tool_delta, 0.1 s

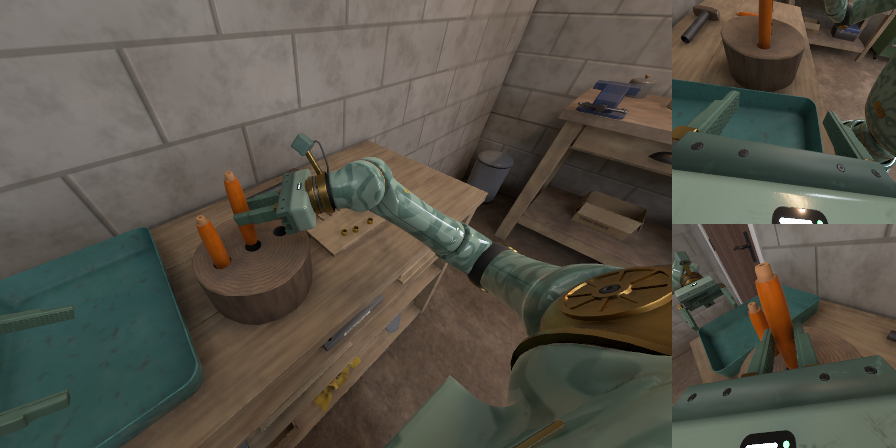R -156 268 318, -97 24 -5, -5 0 100, 25. L -340 317 108, 73 42 54, 58 3 -82, 110. Base. Head -36 43. Camera 464, 0 68 73, 100 0 0

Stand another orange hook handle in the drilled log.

R486500503500500500494 L500500500 B500500500
